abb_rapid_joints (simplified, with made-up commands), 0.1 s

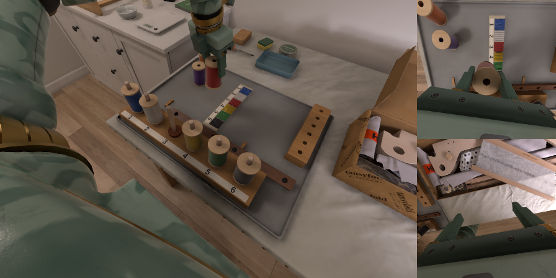R joints 152 -10 121 77 10 102 96, 537 -430 323, 0 0 -100, 0 -100 0, 110. L joints 126 57 -106 107 121 -95 65, 556 286 171, 20 -3 -98, -23 -97 -2, 51. Torso joints 185. Base. Head 36 57. Camera 195 41 463, 44 32 -84, 59 -80 0
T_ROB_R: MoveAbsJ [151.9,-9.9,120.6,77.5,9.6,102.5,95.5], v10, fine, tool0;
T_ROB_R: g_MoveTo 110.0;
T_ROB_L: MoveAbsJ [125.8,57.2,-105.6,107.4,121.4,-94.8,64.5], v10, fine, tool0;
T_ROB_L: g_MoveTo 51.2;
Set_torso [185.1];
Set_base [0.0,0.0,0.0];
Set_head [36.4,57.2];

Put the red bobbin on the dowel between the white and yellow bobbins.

T_ROB_R: MoveAbsJ [152.3,-9.9,120.5,77.5,9.4,102.7,95.4], v20, fine, tool0;
T_ROB_L: MoveAbsJ [128.4,60.9,-104.8,113.7,125.1,-96.6,57.9], v300, fine, tool0;
T_ROB_L: g_MoveTo 41.0;
Set_torso [183.2];
